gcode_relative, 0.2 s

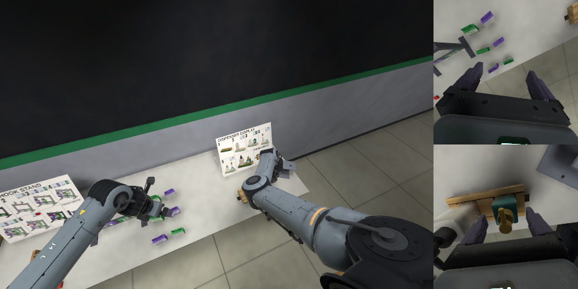R 317 -572 111, 0 0 -100, -36 -93 0, 82. L 525 -9 346, 8 -17 -98, -86 -51 2, 94. Base. Camera 215 -52 1027, 46 -43 -78, -68 -73 0

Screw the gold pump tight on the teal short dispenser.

T1 G91 G1 X0.1 Y-0.2 Z0.2 A0.0 B0.0 C21.5 S82.5
